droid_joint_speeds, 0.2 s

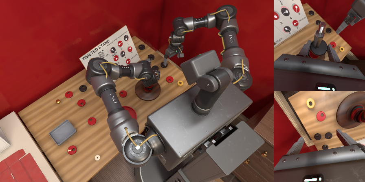R joints 99 44 -113 104 -72 2 150, 505 -329 187, 0 0 -100, 0 100 0, 110. L joints 94 -3 -110 111 -47 -48 -30, 483 -130 230, 54 -50 -67, -68 -73 0, 54. Torso joints 744. Base. Camera -70 351 1210, 42 -29 -86, -57 -82 -1

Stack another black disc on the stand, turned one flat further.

[0.00, 0.01, 0.00, 0.00, 0.00, -0.01, 0.00, 0.00, -0.38, 0.00, -0.38, -0.26, 0.70, -0.22, -0.63, 0.59, 0.002, 0.000, 0.000, 0.00]
